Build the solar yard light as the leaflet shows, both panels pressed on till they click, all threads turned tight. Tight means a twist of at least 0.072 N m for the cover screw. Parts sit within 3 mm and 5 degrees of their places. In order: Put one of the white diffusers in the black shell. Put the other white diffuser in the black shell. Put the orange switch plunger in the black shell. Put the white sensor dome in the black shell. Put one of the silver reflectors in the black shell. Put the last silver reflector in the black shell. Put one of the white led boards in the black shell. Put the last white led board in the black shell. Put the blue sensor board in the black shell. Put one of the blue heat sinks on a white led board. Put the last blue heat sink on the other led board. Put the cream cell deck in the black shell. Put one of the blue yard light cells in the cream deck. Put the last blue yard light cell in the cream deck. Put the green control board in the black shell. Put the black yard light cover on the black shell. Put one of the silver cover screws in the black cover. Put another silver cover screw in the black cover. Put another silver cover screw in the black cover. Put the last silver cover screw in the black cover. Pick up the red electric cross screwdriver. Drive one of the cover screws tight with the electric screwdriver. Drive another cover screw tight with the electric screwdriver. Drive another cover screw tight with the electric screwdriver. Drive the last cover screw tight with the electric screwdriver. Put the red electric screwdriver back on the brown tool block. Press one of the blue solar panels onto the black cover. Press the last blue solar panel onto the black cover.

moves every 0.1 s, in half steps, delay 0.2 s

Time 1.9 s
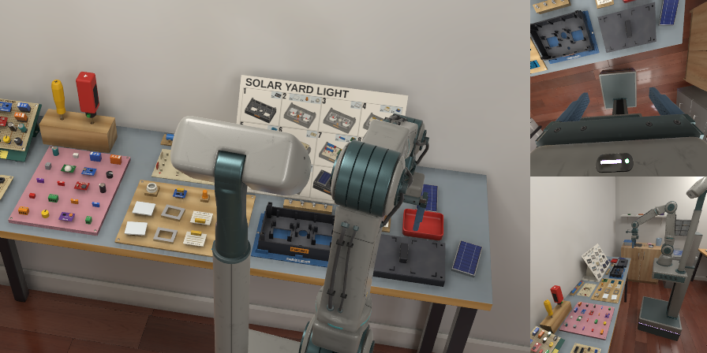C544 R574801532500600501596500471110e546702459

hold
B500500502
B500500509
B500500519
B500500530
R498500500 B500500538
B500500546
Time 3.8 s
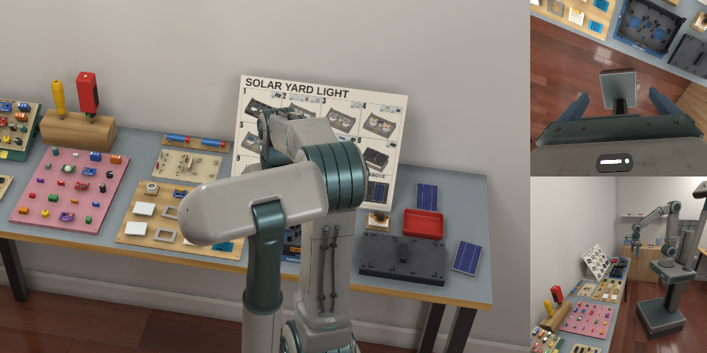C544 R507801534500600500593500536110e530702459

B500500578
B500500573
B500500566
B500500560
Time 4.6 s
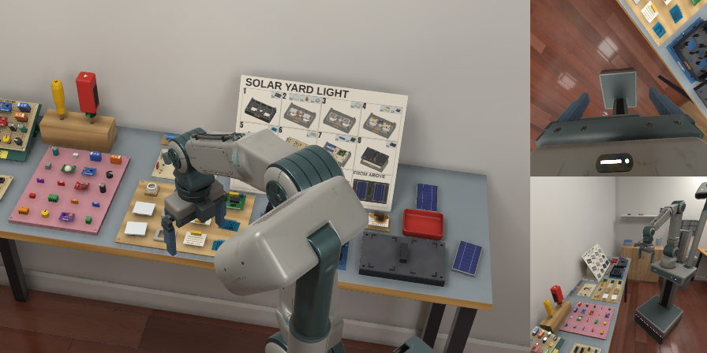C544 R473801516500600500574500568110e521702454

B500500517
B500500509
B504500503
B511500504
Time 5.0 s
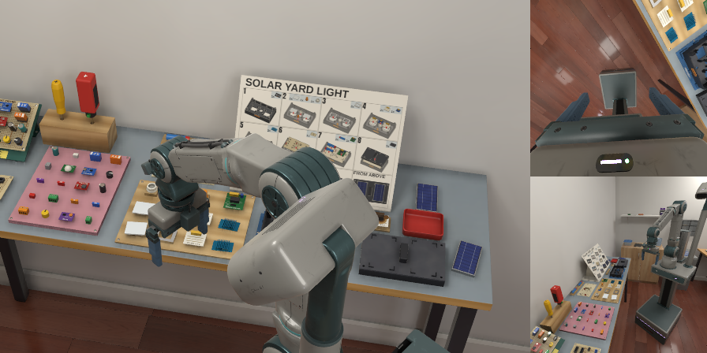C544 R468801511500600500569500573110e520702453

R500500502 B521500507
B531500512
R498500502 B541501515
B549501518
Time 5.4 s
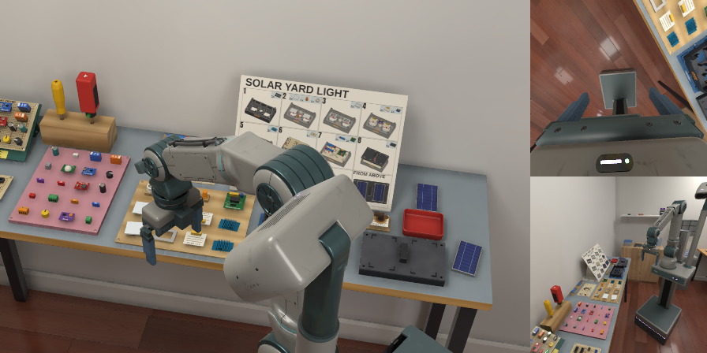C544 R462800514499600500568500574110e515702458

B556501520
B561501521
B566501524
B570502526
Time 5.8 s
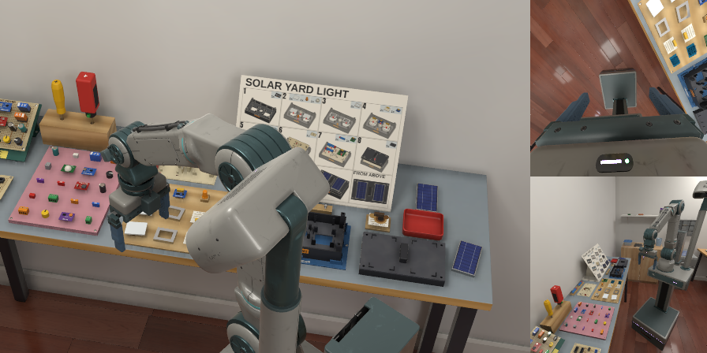C544 R439800526499600500563500578110e496702471

B572502527
B572502526
B571502524
B569502524
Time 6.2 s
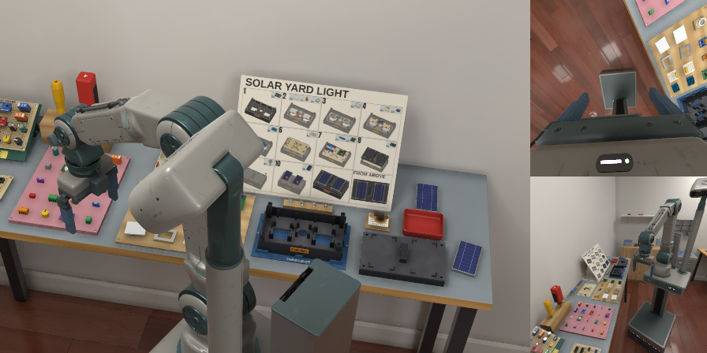C544 R414801536499600500558500582110e472702488

B565501523
B559501520
B553501520
B546501518
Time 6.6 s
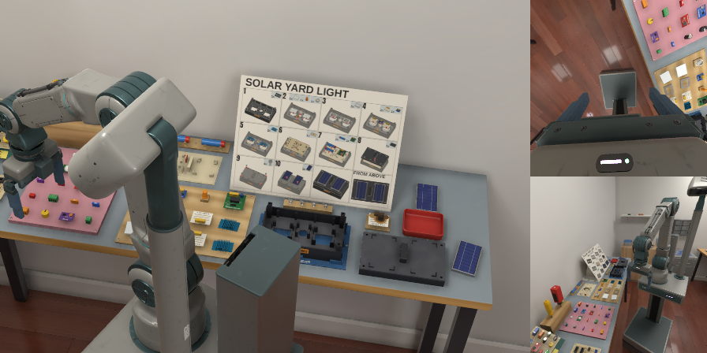C544 R386801546500600500552500585110e448702501

B538501513
B528500509
B519500506
hold
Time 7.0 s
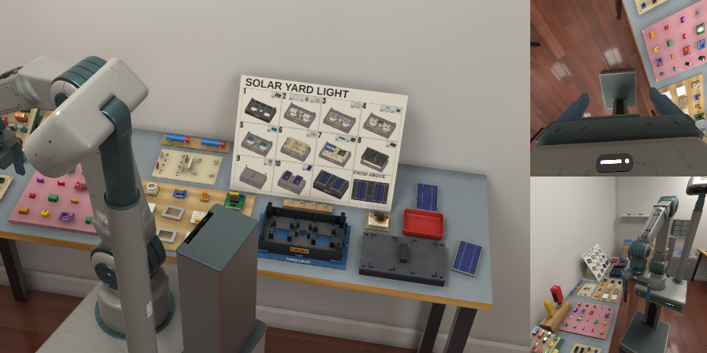C544 R367801551500600500548500588110e433702508

hold
hold
hold
hold
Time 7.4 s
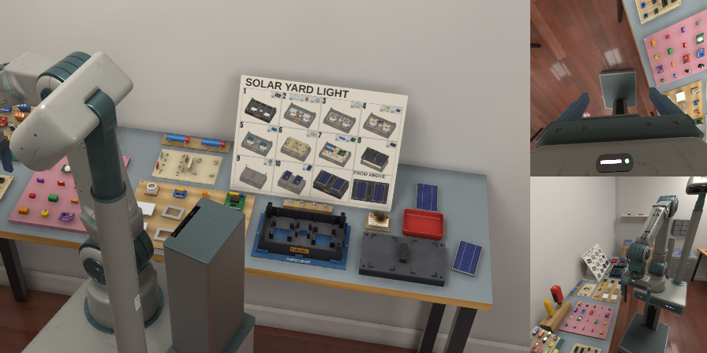C544 R365800552499600500547500588110e431702509

hold
hold
R514508505500498500460
R533518515500496500460
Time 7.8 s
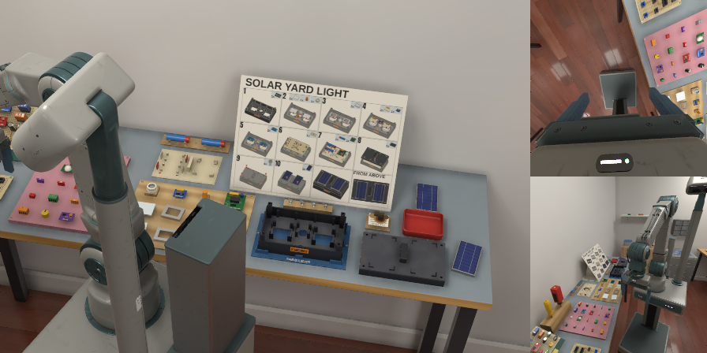C544 R364801552499600500547500588110e431702509

R557530524500492500460
R577540531500488500482
R589548537500486500500
R593550539500486500500
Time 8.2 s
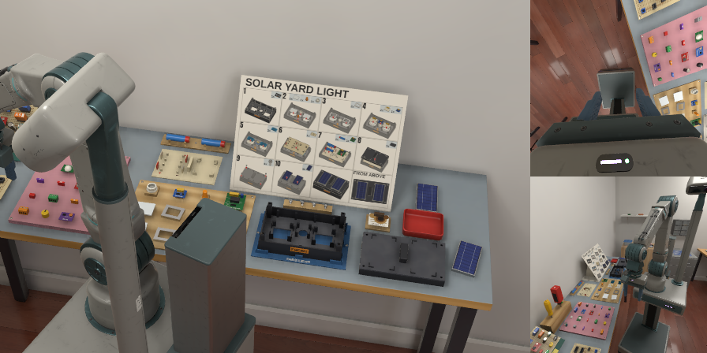C544 R373805555499600500543500590053e434701509

R594552541500486500500
R593552539500486498500
R593552539500486498500
R594550541500486500500
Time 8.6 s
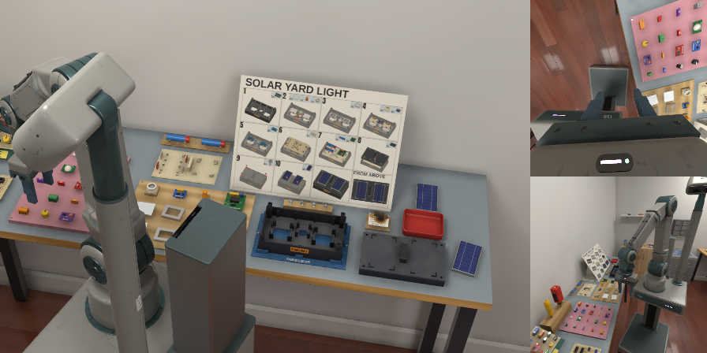C544 R392816564499600500534500594053e435701511

R596550541500486500500
R594550541500486498500
R591550539502486498500
R585546537502486500500
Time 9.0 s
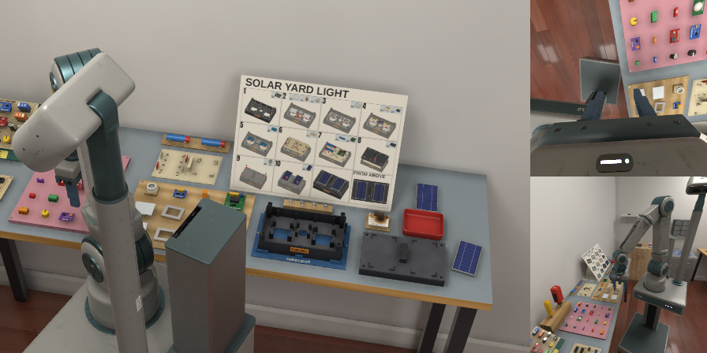C544 R414828573500600499523501597053e431703518

R573540531500488500500
R559532526500492500500
R541522519502494498500
R526514511502496498500
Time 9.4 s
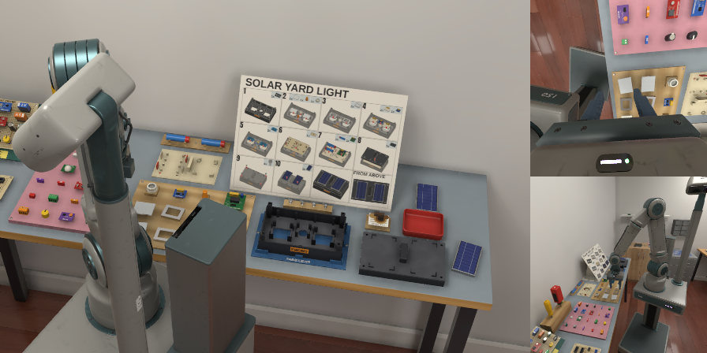C544 R429836579499600499515501599053e429705530

R512506506
hold
hold
hold
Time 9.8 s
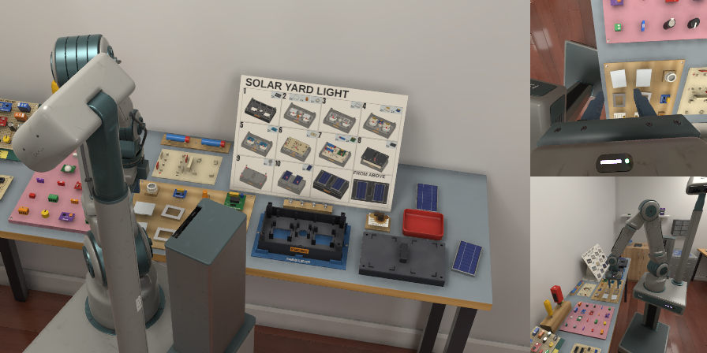C544 R434838582500600500513500599053e429706533

R500516500500498500500
R500534500
R500556498500496500500
R500572500500492500500
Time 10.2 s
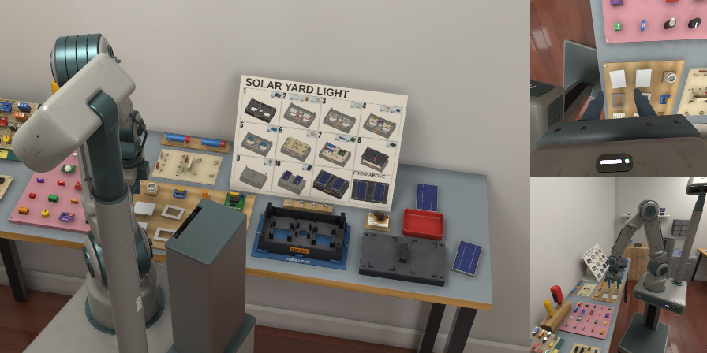C544 R434842582500600500512500599053e428707536

R500574500500492500500
R500566500500494502500
R500552498500496502500
R500540498
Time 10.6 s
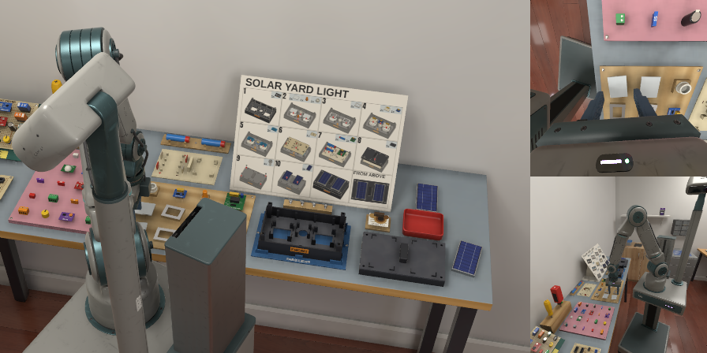C544 R434856582500600500507500600053e428715552

R498524500
R500512500
R500504500
hold
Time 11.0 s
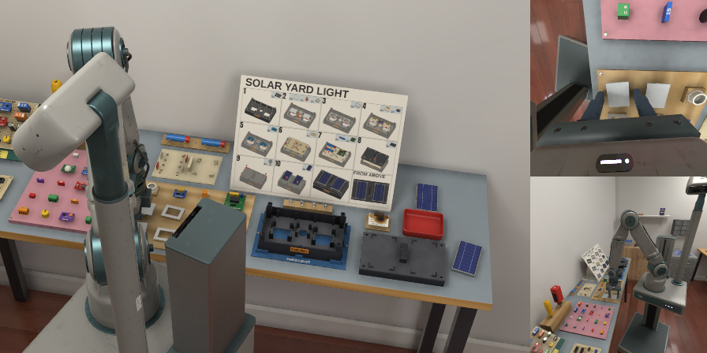C544 R434862581500600500506500600053e430719558

hold
R500500500500500500482
hold
hold
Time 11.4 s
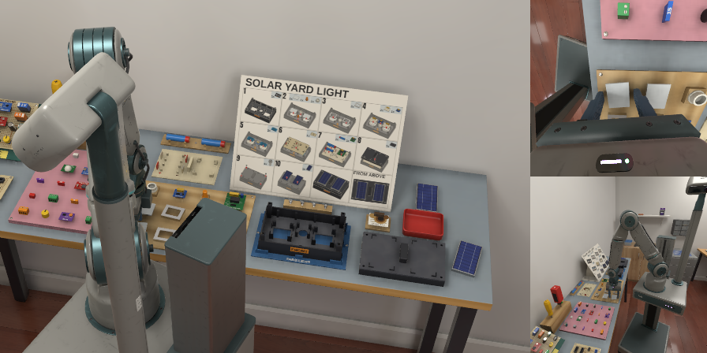C544 R434863581500600500506500600039e430719559

hold
R500496500
R500482500
R500462500
R504436500
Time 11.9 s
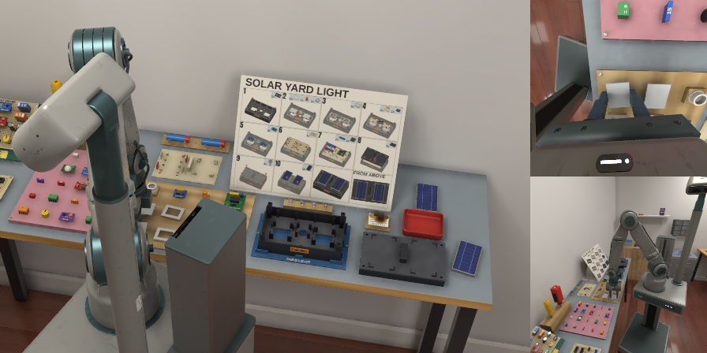C544 R434861582500600500506500600039e430718557

R514418498
R544424498
R576446497500502500500
R600472500500504500500
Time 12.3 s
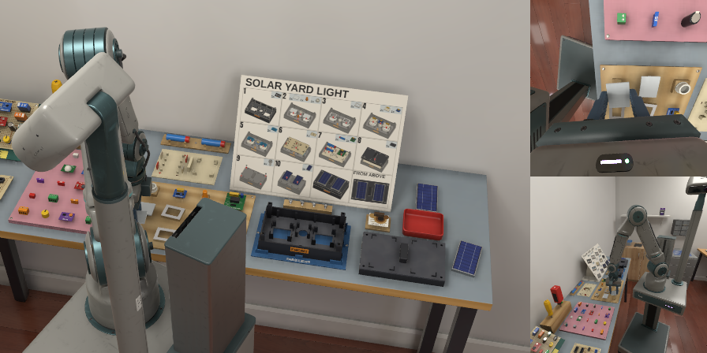C544 R437846581500600500506500600039e431709542

R608490500500504498500
R610500500500504498500
R612502498500504500500
R612500498500504500500
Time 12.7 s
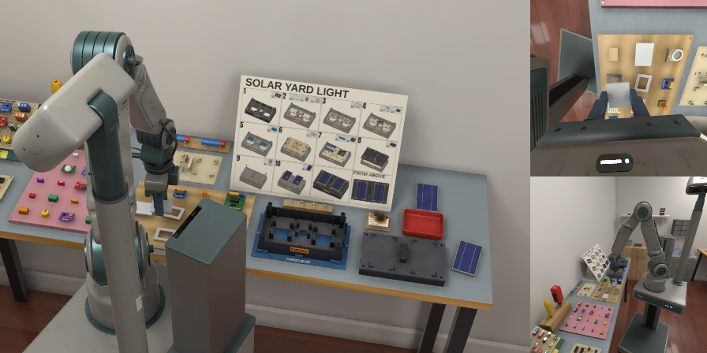C544 R456843581500600500509500600039e440708540

R612500498500504498500e541512523
R610500500500504498500e541516525
R610500500
R614500498500504500500
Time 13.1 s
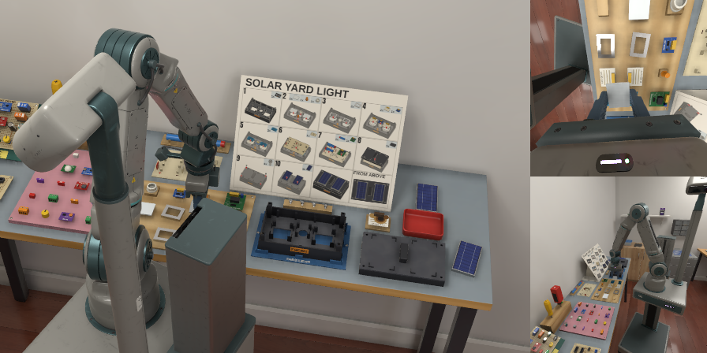C544 R483843581500600500512500599039e450711545

R612500498
R610500500500504500500
R608504500500504498500
R598522499500504498500
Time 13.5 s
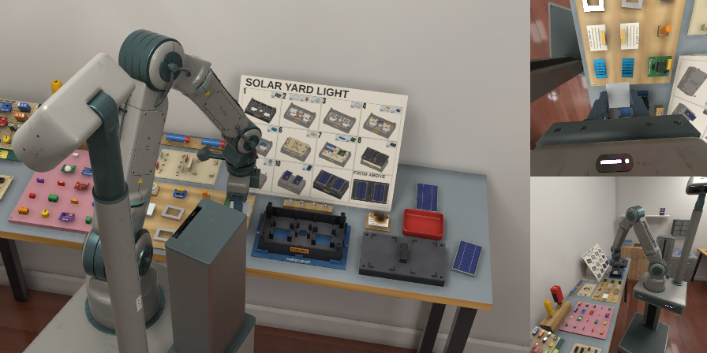C544 R503843581499600500514500599039e462715549

R580542499
R550556500500504500500
R520558499
R504546500
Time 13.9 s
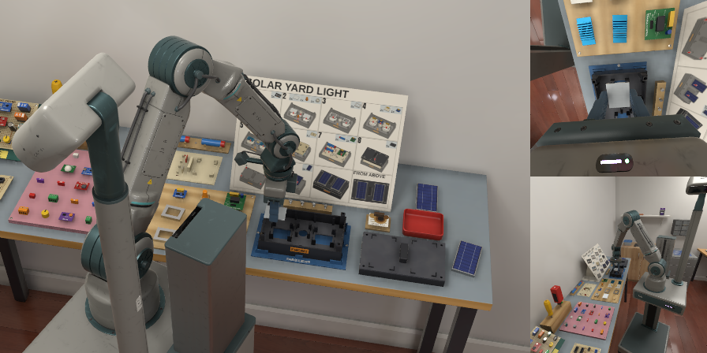C544 R523851580499600499517501599039e474723555

R500530500
R500514500
hold
hold
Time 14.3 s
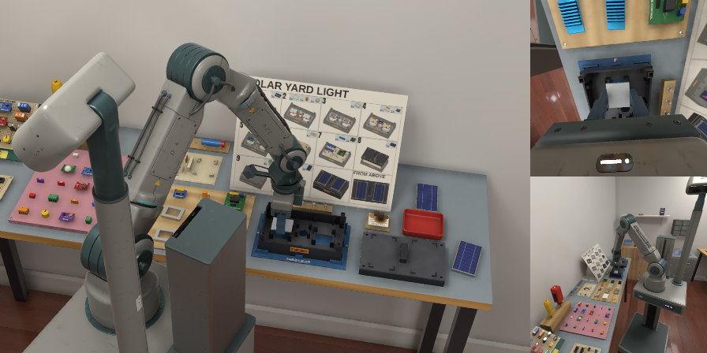C544 R524858580500600500517501598039e478727557

R498500500
R496502500
R494506500
R496510500
R498512500
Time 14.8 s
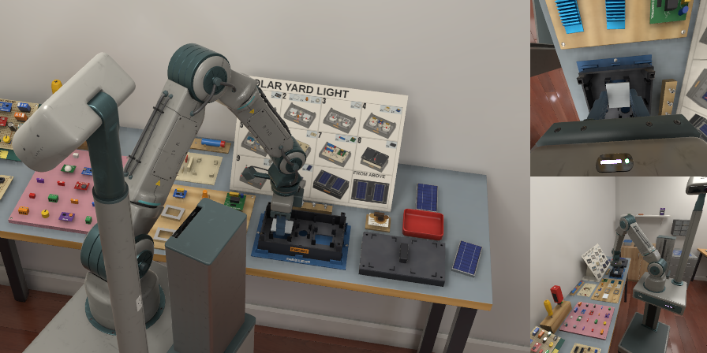C544 R523858580500600500517500598039e478728557

R500512498
R500514500
R500518500500500498500
R500516500
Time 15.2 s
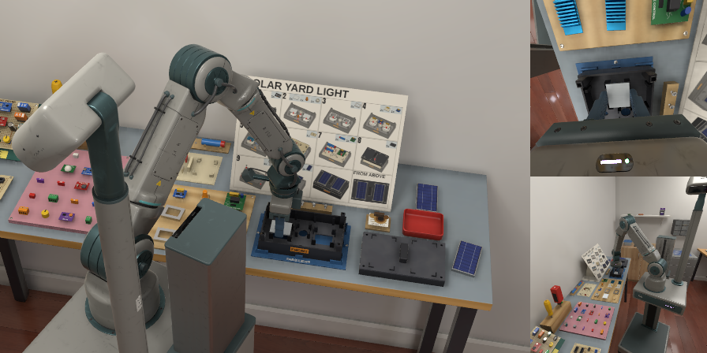C544 R523860580499600500517500598040e479729558

R500498500500500500500
hold
hold
hold
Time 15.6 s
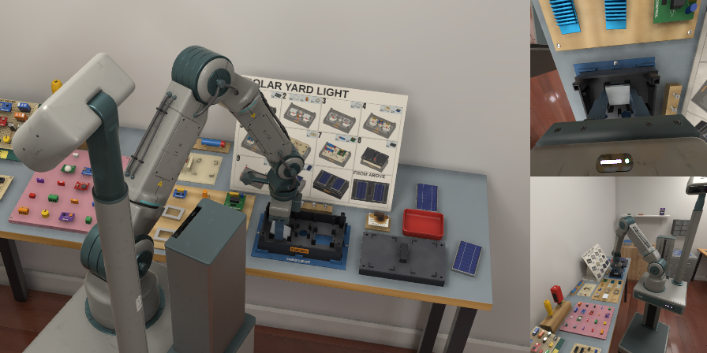C544 R523861581500600500517500598039e479729558

hold
hold
hold
R500504498
R500508498
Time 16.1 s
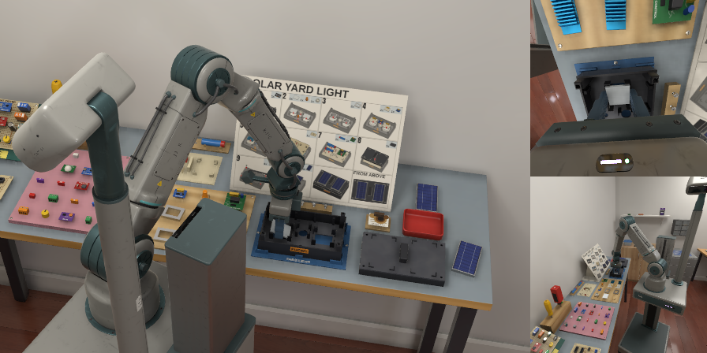C544 R523861580499600500517500598039e479729558

R502510498
R502508500
R502512500
R502514500
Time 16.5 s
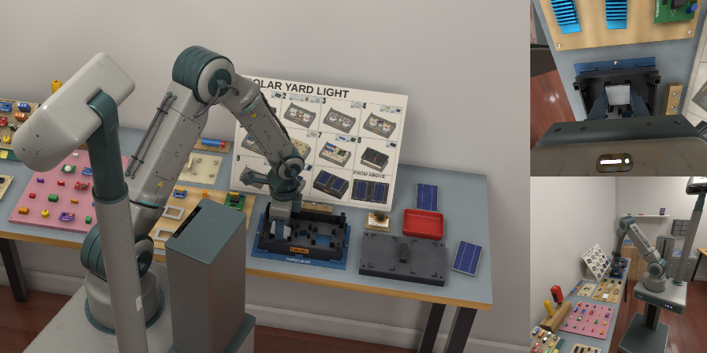C544 R523862580500600500517500599039e480729558

R500500500
hold
hold
hold
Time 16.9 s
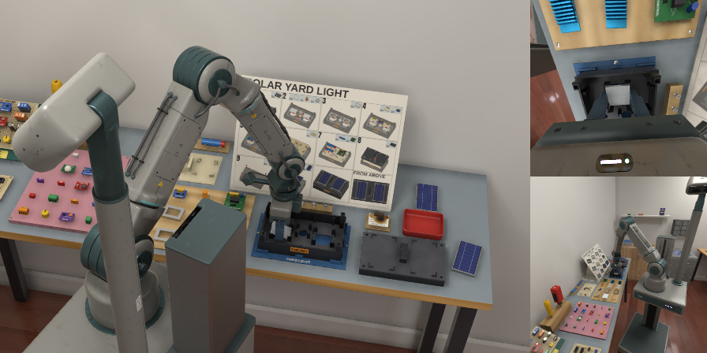C544 R523862580499600500517500598039e480729558

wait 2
R500490500
R500480500500500498500
R498478500
R498484500
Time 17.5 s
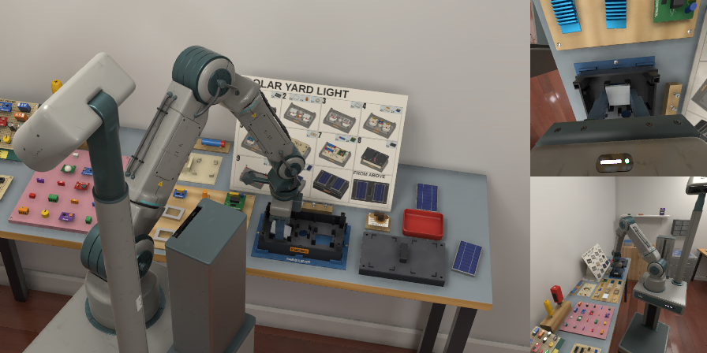C544 R523860580500600500517500598039e479728558

R500492500
hold
R500498502
hold
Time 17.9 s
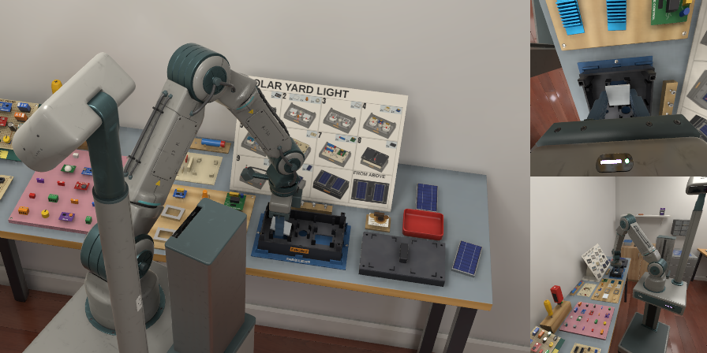C544 R523858580500600500517500598039e477727557

hold
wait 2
R500500500500500496500
R500500498500500494500
R500500498498500492500
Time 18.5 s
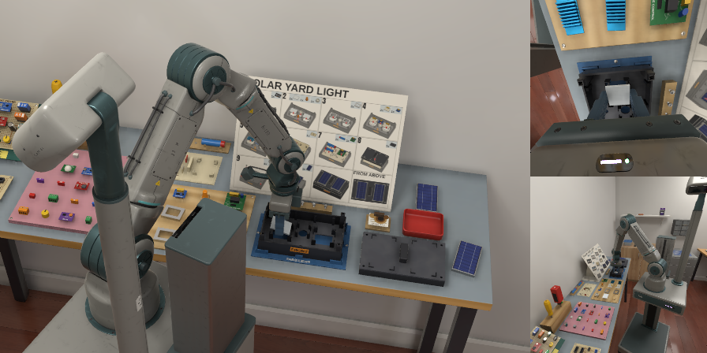C544 R523858580501600500517500598039e477727557

R502500500498500490500
R502500500498500490500
R500500500498500490500
R500498500498500490500
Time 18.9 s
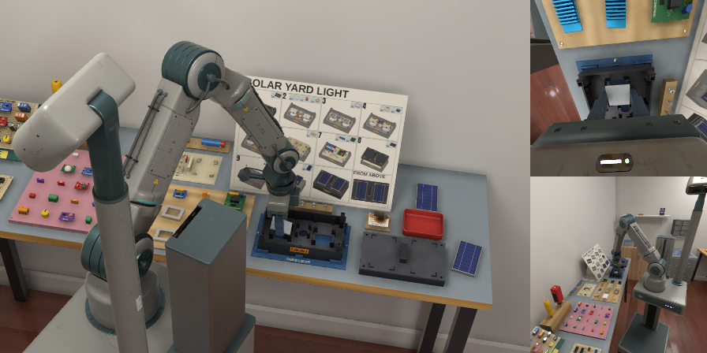C544 R523858580508600498517500598039e474727559

R500498500498500490500
R500500500500500490500
R500500498500500490500
R502500498498500490500
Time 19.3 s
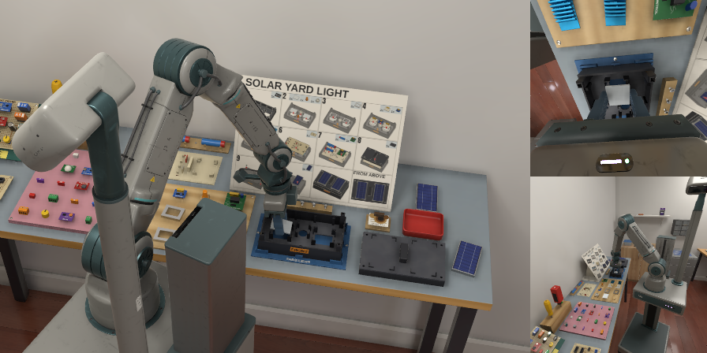C544 R523858580515599498518500598039e470726561

R502498500498500490500
R500500500498500490500
R500500500498500490500
R500500500498500492500
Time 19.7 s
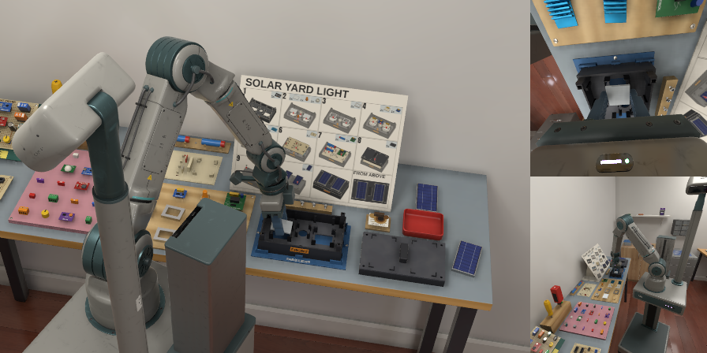C544 R523858580522597496517500598039e466727563

R502498500498500492500
R502498500498500490500
R500500500498500490500
hold
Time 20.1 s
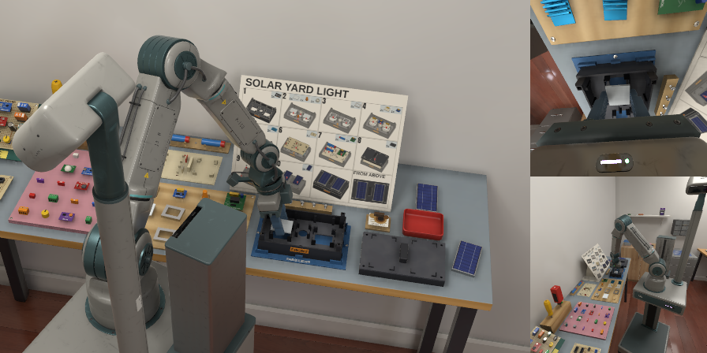C544 R524857580528596495517500598039e461728566

R500502498500500496500
R500506498
R500510500
R500512500
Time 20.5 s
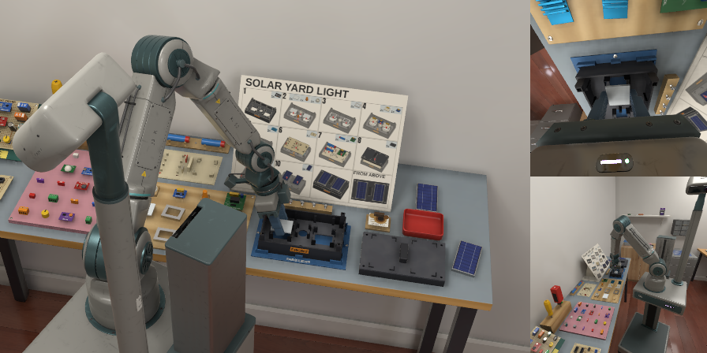C544 R523858580531595494517500598039e459729568

R500512500
R500512500
R500512500
R500512500
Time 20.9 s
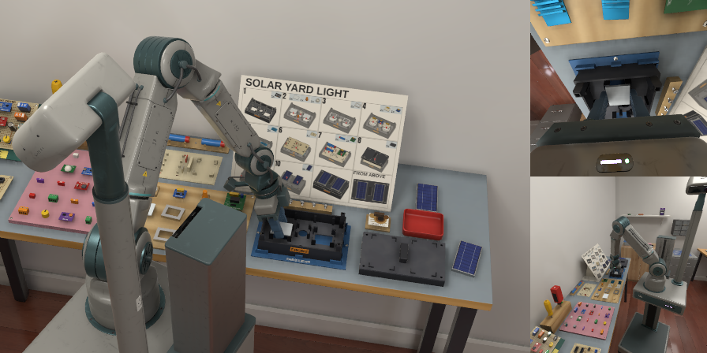C544 R523861580531595494517500598039e460730569

R500510500
R500510500
hold
R500500500
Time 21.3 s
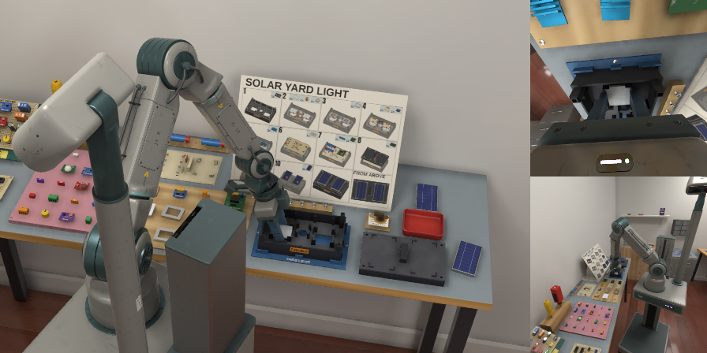C544 R524863580531595494517500598039e461732570

hold
hold
hold
hold
hold
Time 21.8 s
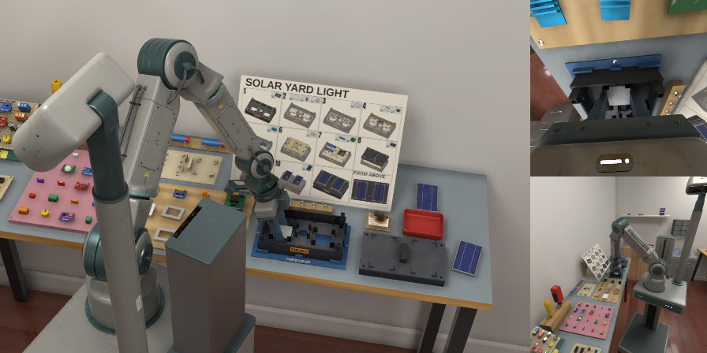C544 R524863580531595494517500598039e461732570

R500500500500500500510
R500500500500500500509
hold
R496490500
R490474500
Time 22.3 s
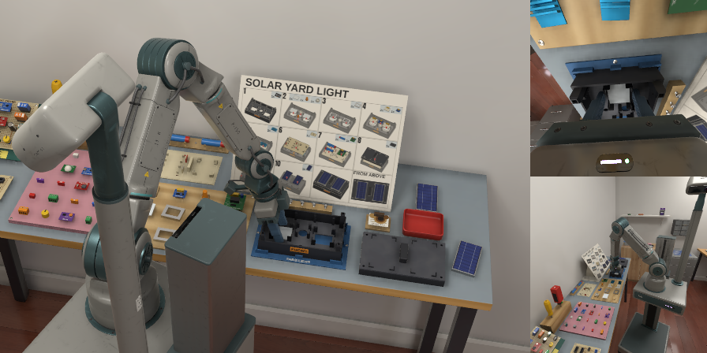C544 R524863580531595494517500598048e461732570

R480448503
R470424507
R448422512500500502500
R422438515500500506506
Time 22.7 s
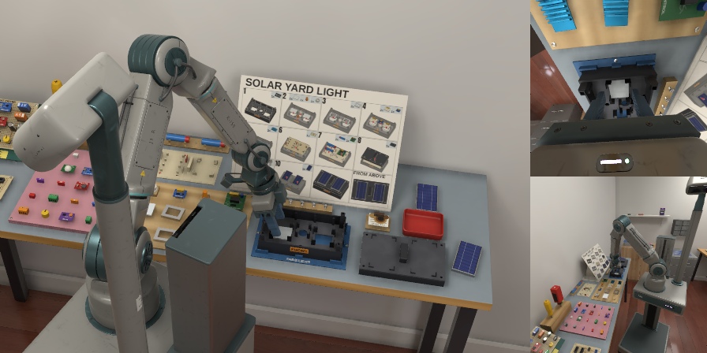C544 R520853581531595495517500598048e454725565

R401464520500500508500
R391486524500500510500e435480476
R387498524500500512500e443488482
R387500526502500512500e451488480
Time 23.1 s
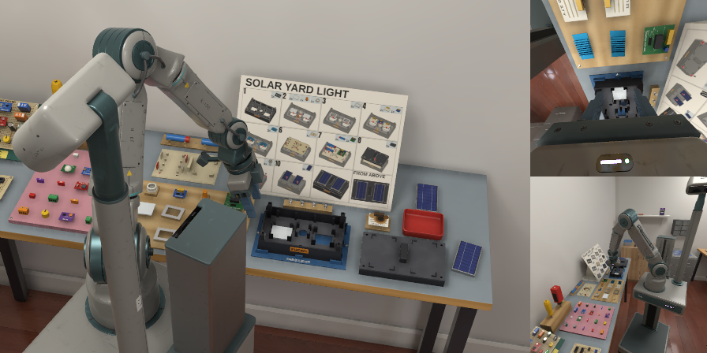C544 R498844586525597496517500599054e440718558

R387500524502500512500e455488478
R385498524502500512500
R385500524500500512500
R387500524500500514500
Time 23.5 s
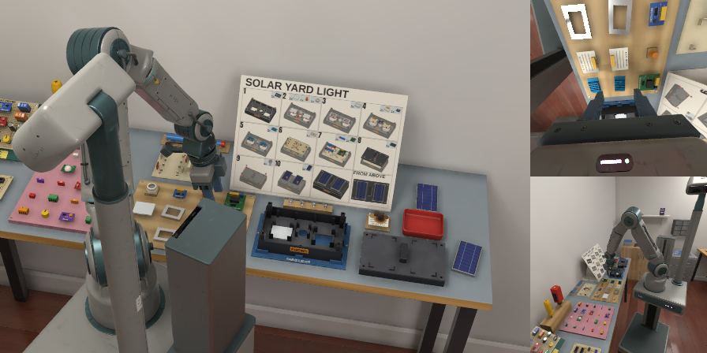C544 R477844590518598497517500598054e429716553

R387498526502500514500
R387498526502500512500
R393508524502500512500
R401524522502500512500e470512511
